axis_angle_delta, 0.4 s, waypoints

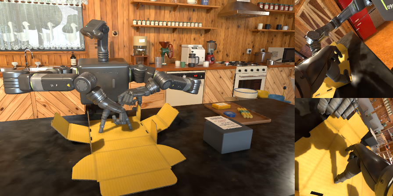R 516 -5 12, 15 -1 -99, 4 100 0, 74, tips 14 -14 122, 15 108 123, 6 43 75, -10 40 66, -21 39 59. L 368 73 44, 1 -42 -91, -3 90 -42, 29, tips 16 -16 107, 16 -78 108, 6 -43 75, -10 -41 66, -21 -39 59. Base. Camera 1272 -115 353, -92 29 -27, 30 95 1

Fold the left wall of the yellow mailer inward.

right position: -0.2 -0.1 -1.6; rotation: -0.66 0.74 0.14 1.2; gripper: 5.9; thumb: 0.6 0.8 0.3; index: 0.3 -0.2 0.1; middle: 0.0 0.0 0.0; ring: 0.0 0.0 0.0; little: 0.0 0.0 0.0
left position: 2.8 0.0 1.8; rotation: 1.00 -0.03 0.04 1.2; thumb: 0.0 0.0 0.0; index: 0.0 0.0 0.0; middle: 0.0 0.0 -0.1; little: 0.0 0.0 0.0
base: 0.0 0.0 0.0
